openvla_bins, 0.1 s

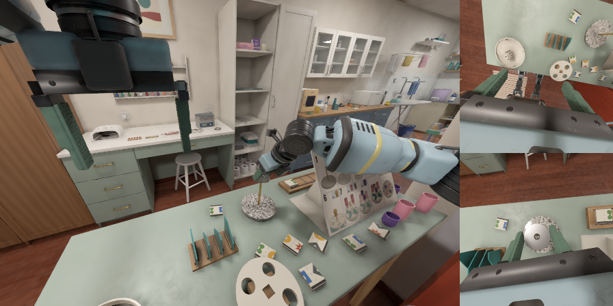R 117 79 549, -28 57 77, 85 -23 47, 51. L -121 -4 205, 0 90 44, 93 -16 34, 110. Base. Camera 477, 0 -90 -44

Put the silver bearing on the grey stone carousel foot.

127 130 130 128 128 128 96 128 128 128 128 128 128 255 128 128 128
